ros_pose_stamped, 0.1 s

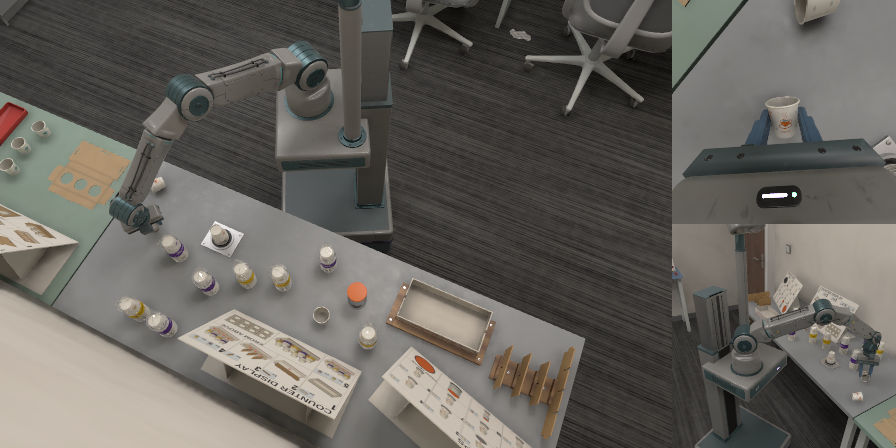R 571 387 45, 10 -23 -97, -91 -41 1, 38. Base. Camera -50 1038 1443, 2 -41 -91, -100 3 -4
pose: {position: {x: 0.5712, y: 0.3872, z: 0.0448}, orientation: {x: 0.832, y: -0.539, z: 0.105, w: 0.073}}
gripper: {position: 0.0383}
base: {forward: 0.0000, left: 0.0000, turn_left: 0.000}

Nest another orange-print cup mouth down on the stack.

pose: {position: {x: 0.5594, y: 0.3712, z: 0.0586}, orientation: {x: 0.857, y: -0.499, z: 0.108, w: 0.068}}
gripper: {position: 0.0380}
base: {forward: 0.0001, left: 0.0000, turn_left: 0.000}
